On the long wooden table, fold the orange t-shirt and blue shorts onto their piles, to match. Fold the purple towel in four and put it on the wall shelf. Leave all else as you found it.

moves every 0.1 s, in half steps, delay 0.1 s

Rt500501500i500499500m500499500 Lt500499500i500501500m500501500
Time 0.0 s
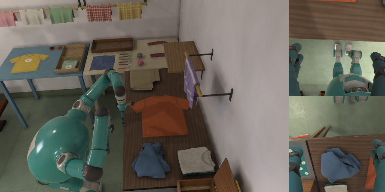C542 R434787465500600501496499600126t500425646i512574647m488574647e427759397 L449808534500600500504500400126t500575645i512426647m488426647e424767601

R503498500500500497500t500509500i500491500m500491500 L500500500500502500500t500491500i500509500m500509500
R507496502501498494500t500512500i500488500m500488500e505504503 L500502500500504500500t500488500i500512500m500512500
R515494506501498492500t500511499i500489499m500489499e513508507 L498504501500510500500t500489500i500511500m500511500
R525492509502496486500t500508499i500490499m500490499e513506510 L496504501500516500500t500492500i500511500m500511500
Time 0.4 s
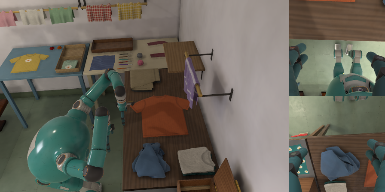C542 R435787465503600501495499600110t500435646i512563647m488563647e428759397 L449809534500600500502500400111t500565646i512437647m488437647e424767601

R531486511504494479500t500506500i500489500m500489500 L496506501500520500500t500494500i500511500m500511500
R538482513506494475500t500506500i500488500m500488500 L496508501500526500500t500494500i500511500m500511500
R542480515506492472500t500506500i500488500m500488500 L496508501500528500500t500494500i500511500m500511500
R545482516505492471500t500507500i500488500m500488500 L496508501500528500500t500493500i500511500m500511500
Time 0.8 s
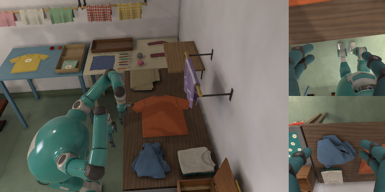C542 R444783468521598505490497599086t500445646i512548647m488548647e429760399 L448810534500600500483500402087t500556646i512451647m488451647e425769602

R545482516505492471500t500508500i500488500m500488500 L494508502500528500500t500492500i500511500m500511500
R545482516505492471500t500509500i500488500m500488500 L494508502500530500500t500492500i500512500m500512500
R544482514505492471500t500509500i500488500m500488500 L496508501500530500500t500491500i500512500m500512500
R544482514505492471500t500509500i500495500m500495500 L496508501500528500500t500491500i500511500m500511500e498502504
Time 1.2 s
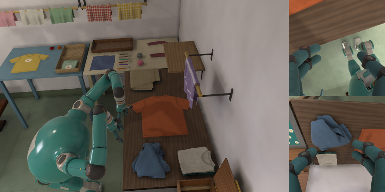C542 R454779471541591510484496599061t500455646i512533647m488533647e430760400 L447812534500600500461500408064t500546646i512465647m488465647e425771603

R545482516505492471500t500509500i500495500m500495500 L494508502500528500500t500491500i500505500m500505500
R545482516505494471500t500512500 L493508501500528500500t500489500i500503500m500504500
R544482514505494471500t500501500i500498500m500498500e497502492 L496508501500528500500m500501500
R544482514507492469500t500506499i500493499m500493499 L496508501500530500500t500495499i500506499m500506499
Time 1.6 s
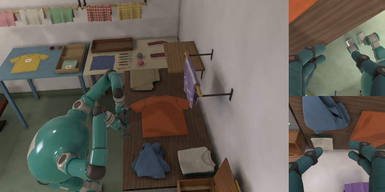C542 R463775474556581515479497598046t500466646i512529647m488529647e430761400 L446814535500600500445500416047t500535646i512471647m488471647e425772604

R542482515507492469500t500505500i500499500m500499500 L494508502500528500500t500496499i500501499m500501499
R544484517505492471500t500507499i500496499m500496499e516522498 L496508501500528500500t500494499i500504499m500504499
R541484514505492474500t500513497i500492498m500492498e519526498 L496508501500526500500t500497500i500498500m500498500
R537488512506494478500t500501500i500502500m500502500 L496508501500522500500t500499500
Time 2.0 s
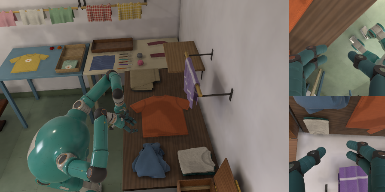C542 R475771478573565522472499596033t500474644i512524646m488524646e432765398 L445816535500600500427500432037t500528645i512474646m488474646e426774604

R526490507503496485500 L497504500500516500500
R516494505501496489500 L497502500500510500500
R508496504 L498502501500506500500
R503498500500500497500 L500500500
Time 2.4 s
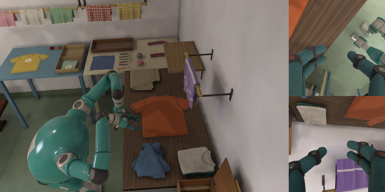C542 R479769479578558525469500595039t500472645i512527646m488527646e433766397 L444816535500600500421500439039t500529645i512472646m488472646e426774605

hold
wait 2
B501501500
B503505500
B505511500
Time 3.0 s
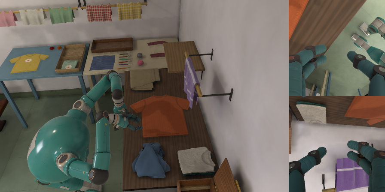C542 R479769479578557525470500595039t500471645i512528646m488528646e434766398 L445816535500600500421501439039t500529645i512472646m488472646e426774605

B508516500
B511520500
R501502502 B514525500
B516529500
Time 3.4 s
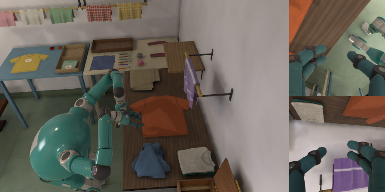C542 R482769485578557525470500595039t500471645i512528646m488528646e436766404 L447816541500600500421501439039t500529645i512472646m488472646e429774611

B517531500
B518533500
B520536500
B520537499
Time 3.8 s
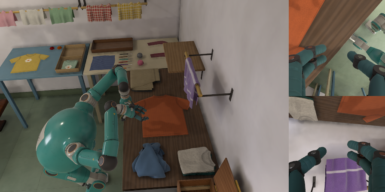C542 R490769501578557525470500595039t500471645i512528646m488528646e445766422 L455816557500600500421501439039t500529645i512472646m488472646e438774629

B520537499
B520536500
B519535500
B518532500
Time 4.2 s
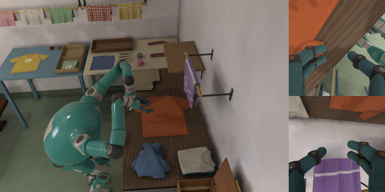C542 R497769515578557525470500595039t500471645i512528646m488528646e451766434 L462816572500600500421500439039t500529645i512472646m488472646e444774641

B516530500
B515527500
B513523500
B510519500
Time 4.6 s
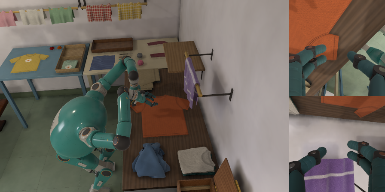C542 R504769529578557524470500595039t500471645i512528646m488528646e458766448 L469816585500600500421500439039t500529645i512472646m488472646e451774655

B507514500
B505509500
hold
hold
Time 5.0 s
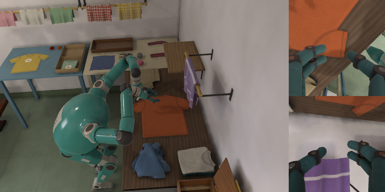C542 R507769536578557524470500595039t500471645i512528646m488528646e461766454 L472816592500600500421500439039t500529645i512472646m488472646e454774662

hold
hold
hold
R500502500500502500500
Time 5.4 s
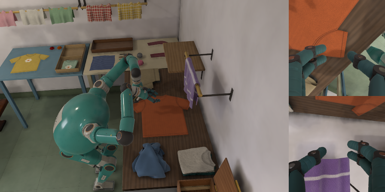C542 R507769536578557525470500595039t500471645i512528646m488528646e461766454 L472816592500600500421500439039t500529645i512472646m488472646e454774661

R499504498501504502500 L500502500
R497508500502506503500 L498502501
R497512500504508505500 L498504501
R496518498505512506500 L498506501
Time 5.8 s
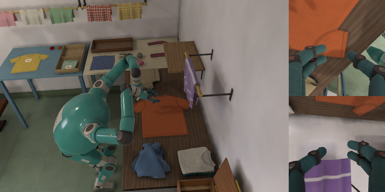C542 R507770535578558523473499596039t500471645i512528646m488528646e461766455 L472816592500600500421500439039t500529645i512472646m488472646e454774662

R493522498505514509500 L498508501
R492526496506518511500 L497508502
R492530496509520511500 L497510502
R491534495510524513500 L497512502
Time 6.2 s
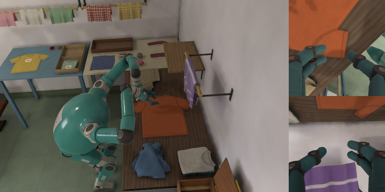C542 R505775535576562516485493599039t500471645i512528646m488528646e463766457 L472818592500600500421500439039t500529645i512472646m488472646e454775663

R491536495508526514500 L497512502500502500500
R489538496508526514500 L495512504
R489538496510526515500 L495512504
R489538493510526515500 L495512504
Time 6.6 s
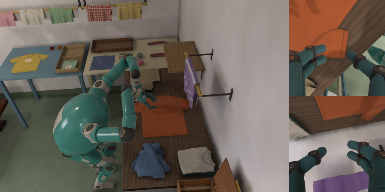C542 R503783533572569507505485599039t500471645i512528646m488528646e465767460 L471821593500600500420500440039t500529645i512472646m488472646e453777664

R489538493510526515500 L498512504
R491536495510526515500e505500509 L498512504
R491536495510528515500 L495512504
R491536495510526513500 L495512504
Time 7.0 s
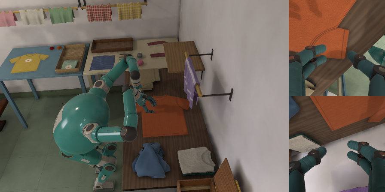C542 R501791532565576500524480595039t500471645i512528646m488528646e466767462 L470823594500600500420500440039t500529645i512472646m488472646e453778665

R491538495510526513500 L497512502
R491538495510526515500 L497512502
R489538493510526515500 L495512504500502500500
R489538493510526515500 L495512504
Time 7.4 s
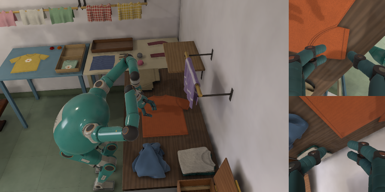C542 R498799531556582493544477587039t500471645i512528646m488528646e468769463 L469826594500600500420500440039t500529645i512472646m488472646e453779666

R491538495510526515500 L497512502
R491538495511526514500 L497512502
R492538493510526513500 L498514504
R491536492508526514500 L497512505
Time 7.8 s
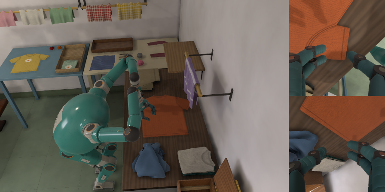C542 R496808529544589490565476572039t500471645i512528646m488528646e470773463 L468829595501600500420501440039t500529645i512472646m488472646e452780667

R491538495510526515500e503510495 L495512504
R491538495511526514500 L496512501
R491536492511526514500 L497512502500502500500
R491538492510526515500 L498512504
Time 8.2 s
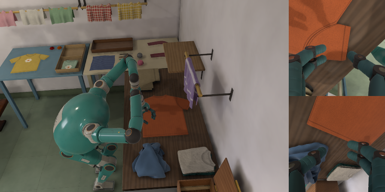C542 R493817528532594489580479556039t500471645i512528646m488528646e471776462 L468832596500600500420501441039t500529645i512472646m488472646e452781668

R492538493510526515500 L497512502
R489538493510526515500 L495512504
R491538492511528514500 L495512504
R491538492510526513500 L495512504
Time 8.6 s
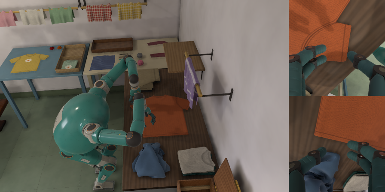C542 R491825526519598491592486538039t500471645i512528646m488528646e471780459 L467834597501600500419501441039t500529645i512472646m488472646e451782669

R492536493508526514500 L497512502
R491534495508524514500 L497512502
R491532495510522513500 L497512502
R492528493509518511500 L497508502
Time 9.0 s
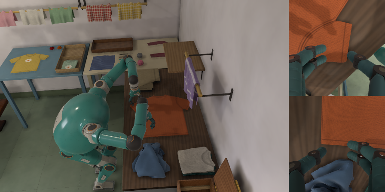C542 R489832525509599494598492521039t500471645i512528646m488528646e471784457 L466837597500600500419501441039t500529645i512472646m488472646e451783669

R495524494506516508500 L497506502
R495520497505514506500 L498506501498502501500e496498501
R496514498504510505500e495502491 L498506501e496498501
R498510497501506504500e496498495 L498502501500500500500e498500501
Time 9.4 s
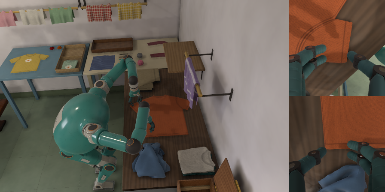C542 R488837524502600499600498508039t500471645i512528646m488528646e470787453 L466838598500600500419500442039t500529645i512472646m488472646e450783670

R499504498502504503500 L498502501e498498501
hold
hold
hold
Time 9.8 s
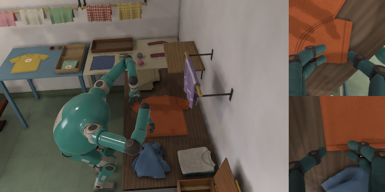C542 R487839524500600500600500505039t500471645i512528646m488528646e470787452 L465839598500600500419500442039t500529645i512472646m488472646e450783670

R498508501t500501500 L500508500
R496516501t500507498i500495499m500495499 L500516500
R496524501t500501500i500499500m500499500 L500522500
R496524501t500507498i500494499m500494499 L499524498
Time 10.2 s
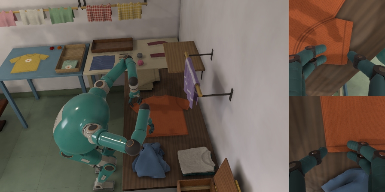C542 R487842524500600500600500505033t500475644i512525646m488525646e470788452 L465842598500600500419500442039t500529645i512472646m488472646e450784670

R496522501t500499501i500500501m500500501 L499522498
R497518500t500503500i500498500m500498500 L502518499
R499510498t500497502i500501501m500501501 L500510500
R500504500t500498501
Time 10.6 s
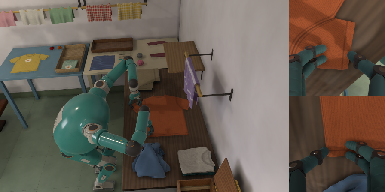C542 R486845524500600500600500505031t500476645i512524646m488524646e470790452 L465845598500600500419500442039t500529645i512472646m488472646e451786670

hold
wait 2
R500502500 L500502500
R500504500 L500504500
R500504500 L500504500
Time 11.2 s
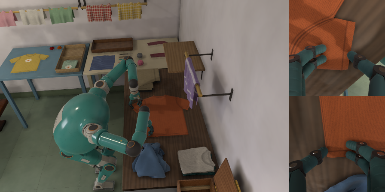C542 R486846524500600500600500505033t500474646i512525647m488525647e470790452 L465846598500600500419500442039t500529645i512472646m488472646e451786670

R500506500 L500504500
R500506500 L500506500
R498506501 L500506500
L500504500
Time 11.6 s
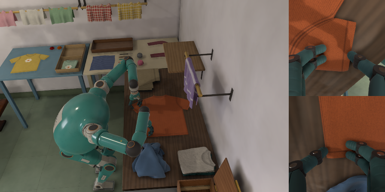C542 R486847524500600500600500504033t500474646i512524646m488524646e471791452 L465847598500600500419500442039t500529645i512472646m488472646e451787670

Ri500501500m500501500 L500504500
L502504499
L502504499
L500504500
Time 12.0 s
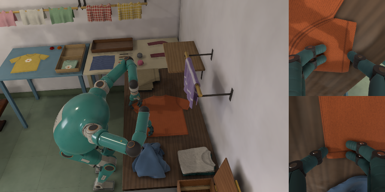C542 R486847524501600500600499504033t500474646i512525646m488525646e471791452 L465848598500600500419500442039t500529645i512472646m488472646e452787670

Rm500501501
hold
Ri500501501
R500506500t500504500i500497501m500497501 Lt500497501i500503501m500503501
R503506500499500496500t500505500i500496500m500496500 L501504502503500498500t500496500i500504500m500504500
R504506499501500492500t500505500i500495500m500495500 L504504502505500493500t500495500i500505500m500505500
R504506499501500494500t500505500i500495500m500495500 L505506503t500495500i500505500m500505500
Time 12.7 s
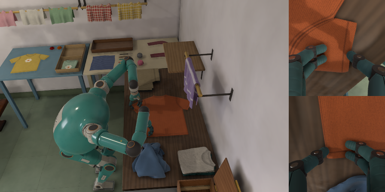C542 R486847524503600500600497504027t500478645i512522646m488522646e470790452 L465848598502600501419503442035t500526645i512474647m488474646e452787670

R507506499t500505500i500495500m500495500 L507506505502500499500t500495500i500505500m500505500
R508506501t500505500i500495500m500495500 L508504507t500496500i500505500m500505500
R508506501t500505500i500495500m500495500 L508504507t500496500i500505500m500505500
R507506499t500505500i500495500m500495500 L507506505t500496500i500505500m500505500
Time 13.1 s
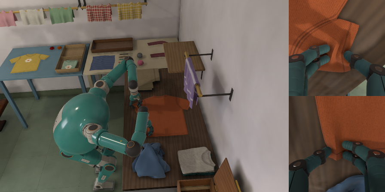C542 R487847524505600501600495504018t500482646i512517647m488517646e470791452 L466848598503600502419504442025t500521645i512479647m488479646e452787670

R509506498t500505500i500495500m500495500 L507506505t500496500i500505500m500505500
R509506498t500505500i500495500m500495500 L507504505t500496500i500505500m500505500
R507506499t500505500i500495500m500496500 L507504505t500497501i500505500m500504500
R507506499t500505500i500495500m500496500 L507506505t500497501i500505500m500504500
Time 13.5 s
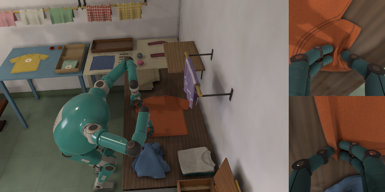C542 R489847524505600501600495504005t500488646i512511646m488511646e471791452 L468848599503600502419504442013t500516645i512486646m488486646e451787671

R507506499t500505500i500495500m500496500 L507506505t500496500i500505500m500504500
Rt500505500i500495500m500496500 L507506505t500496500i500505500m500504500
Rt500506499i500495500m500496500 L507506505t500496500i500505500m500504500
R502508499t500506499i500495500m500496500 Lt500496500i500505500m500504500
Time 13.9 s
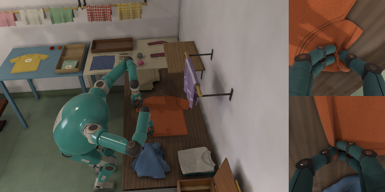C542 R490847525505600501600495504000t500492646i512507647m488507646e471791452 L469848600504600502419504442004t500512645i512491647m488490646e451787671

Rt500502499i500499499m500495500 L502506503t500496500i500505500m500504500
R502508499i500499499m500494500 Lt500501500i500506500m500504500
Rt500504498i500497499m500498499 Li500506499m500505500
Rt500512495i500491497m500493497 L501506502i500502499m500505500
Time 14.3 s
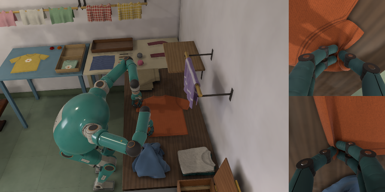C542 R490846525505600501600495504000t500491647i512506647m488505647e471791452 L469847600504600502419504442001t500513646i512495647m488494647e451787671

R499506498t500520490i500485493m500487493 Lm500505500
Rt500525486i500481491m500482491 Lt500495498i500505498m500503498
Lt500486494i500511495m500509495
Ri500482491m500483491 Lt500479490i500517492m500514492
Lt500478489i500518491m500516492
Lm500515492
hold
L500504503
L501500502500502500500
R499502498 L501494502500504500500
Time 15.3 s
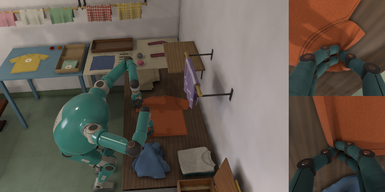C542 R490846525505600501600495504000t500493646i512504647m488505647e471791452 L469847600504600502419504442000t500511645i512497646m488497646e451787671

R502498499 L504484502501506502500
R502494499500498503500 L508474501500510503500
R502490499 L510468500498514501500
R504486499500500503500 L514462502498516501500
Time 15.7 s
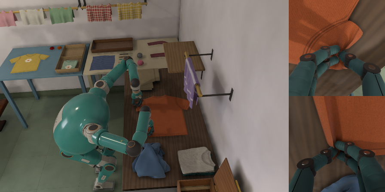C542 R490846524504600500600496505000t500493646i512504647m488505646e471791452 L470843600502600502415503447000t500511645i512498646m488497646e450786671

R507486499498500504500 L516464500500516503500
R506488501 L518466501500516503500
R507490499500500503500 L520470502500516503500
R507490499501500504500 L521472501500516503500
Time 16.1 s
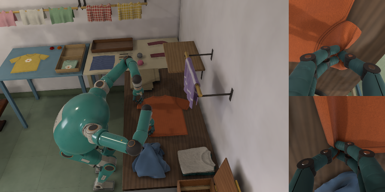C542 R492843524502600500600498505000t500493646i512504647m488505646e471790453 L474836601501600501409501458000t500511645i512498646m488498645e451785670

R507490499499500506500 L523476500498518501500
R508492501499500506500 L524480502500518500500
R510494503498500507500 L527482502500518500500
R510494500499500508500 L530482502500516500500e507492489
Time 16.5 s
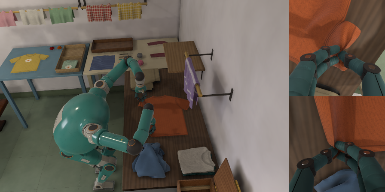C542 R493841524497600500600503505000t500493646i512504647m488505646e472789455 L479831601500600500405500470000t500511645i512498646m488498645e452784668

R512494499501500507500 L532482503500516500500
R513494500501500507500 L534484501500518500500
R514496502499500508500 L537486502502518499500
R514498502498500507500 L540490502502518499500
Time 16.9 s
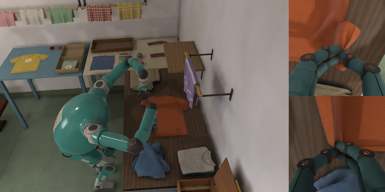C542 R496839524491600500599509505000t500493646i512504647m488505646e474790457 L486827601500600500401500483000t500511645i512498646m488498645e455784666

R513498500499500506500 L537492502499516498500
R510498500499500506500 L530494502500512500500
R507498499 L521498501500508500500
R506500501500500503500 L513500500500506500500
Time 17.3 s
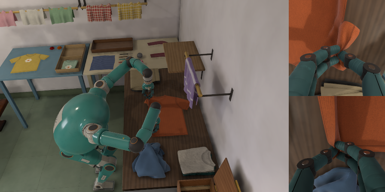C542 R498839525487599499599513505000t500493646i512504647m488505646e475790459 L493825602500600500400500493000t500511645i512498646m488498645e457784664

L506500501
hold
L500500500
hold
hold
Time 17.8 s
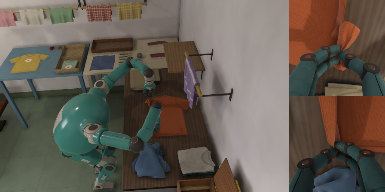C542 R498839525486599499599514505000t500493646i512504647m488505646e475790459 L495825602500600501400500495000t500511645i512498646m488498645e458784663

R502500499 L504500499500502500500
R503500500 L510500500500504500500
R507500499500500503500 L517502502500508500500
R510502500501500507500 L524502502498510501500
R511502501499500508500 L532504503500514503500
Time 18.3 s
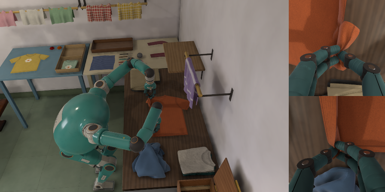C542 R499839525485599499599515505000t500493646i512504647m488505646e475791460 L497825602500600500400500498000t500511645i512498646m488498645e458785662

R511502501499500508500 L537506502500516503500
R513502500499500508500 L537510502500516503500e512502486
R513504500500500510500 L534512501500516503500
R514504502500500510500 L534512501498518501500
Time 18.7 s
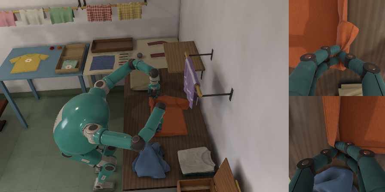C542 R502839525478597499597522505000t500493646i512504647m488505646e477792463 L505827603497600500401497511000t500510645i512498646m488498645e462786658

R513502500499500508500 L532514503498518501500t500479489
R511502501499500508500 L530514502501516502500
R511504501497500510500 L527516502501516502500
R513506500499500508500 L524518502500516503500
